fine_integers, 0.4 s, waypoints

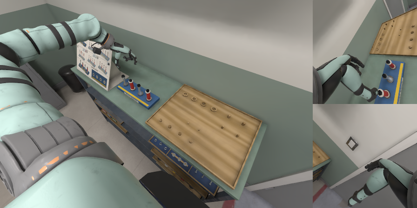R 405 -350 507, 0 0 -100, 100 0 0, 81, tips 13 -10 103, 18 89 104, 3 90 105. L 406 523 229, -1 0 -100, -85 53 1, 45, tips 13 0 101, 12 -78 102, 5 -37 62. Base. Head 40 47. Camera 98 52 582, 45 44 -77, 64 -76 -6
40535,-35034,50746,-22206,-22187,25,8060,1259,-1035,10330,1784,8899,10427,338,8963,10528,40579,52310,22925,15249,-27413,-49,4492,1266,-3,10104,1223,-7833,10183,534,-3677,6235,0,0,0,7015,8192

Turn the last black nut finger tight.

done
